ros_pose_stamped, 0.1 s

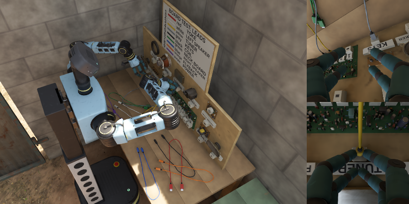R 554 -4 257, 82 1 -57, -1 100 0, 9, tips 19 -9 131, 19 16 132, -19 7 130, -19 -7 130. L 476 273 197, 41 -24 -88, 50 87 0, 41, tips 18 28 131, 19 -28 131, -19 -28 131, -19 28 131. Base. Camera -48 -882 1318, 31 59 -75, 88 -47 0
right_pose: {position: {x: 0.5536, y: -0.0039, z: 0.2575}, orientation: {x: -0.005, y: 0.886, z: 0.003, w: 0.464}}
right_gripper: {position: 0.0086}
right_thumb: {thumb_x: 0.0185, thumb_y: -0.0089, thumb_z: 0.1309}
right_index: {index_x: 0.0186, index_y: 0.0159, index_z: 0.1317}
right_middle: {middle_x: -0.0186, middle_y: 0.0069, middle_z: 0.1300}
right_ring: {ring_x: -0.0186, ring_y: -0.0069, ring_z: 0.1299}
left_pose: {position: {x: 0.4755, y: 0.2731, z: 0.1969}, orientation: {x: 0.251, y: 0.936, z: -0.066, w: 0.237}}
left_gripper: {position: 0.0406}
left_thumb: {thumb_x: 0.0180, thumb_y: 0.0285, thumb_z: 0.1313}
left_index: {index_x: 0.0186, index_y: -0.0283, index_z: 0.1306}
left_middle: {middle_x: -0.0186, middle_y: -0.0284, middle_z: 0.1309}
left_ring: {ring_x: -0.0186, ring_y: 0.0283, ring_z: 0.1312}
base: {forward: 0.0000, left: 0.0000, turn_left: 0.000}

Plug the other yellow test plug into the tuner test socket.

right_pose: {position: {x: 0.5521, y: -0.0036, z: 0.2562}, orientation: {x: -0.004, y: 0.884, z: 0.003, w: 0.467}}
right_gripper: {position: 0.0186}
right_thumb: {thumb_x: 0.0185, thumb_y: -0.0158, thumb_z: 0.1309}
right_index: {index_x: 0.0186, index_y: 0.0219, index_z: 0.1312}
right_middle: {middle_x: -0.0186, middle_y: 0.0134, middle_z: 0.1300}
right_ring: {ring_x: -0.0186, ring_y: -0.0134, ring_z: 0.1299}
left_pose: {position: {x: 0.4756, y: 0.2731, z: 0.1969}, orientation: {x: 0.251, y: 0.936, z: -0.066, w: 0.236}}
left_thumb: {thumb_x: 0.0180, thumb_y: 0.0288, thumb_z: 0.1307}
left_index: {index_x: 0.0186, index_y: -0.0283, index_z: 0.1305}
left_middle: {middle_x: -0.0186, middle_y: -0.0288, middle_z: 0.1309}
left_ring: {ring_x: -0.0186, ring_y: 0.0292, ring_z: 0.1315}
base: {forward: -0.0001, left: 0.0000, turn_left: 0.000}
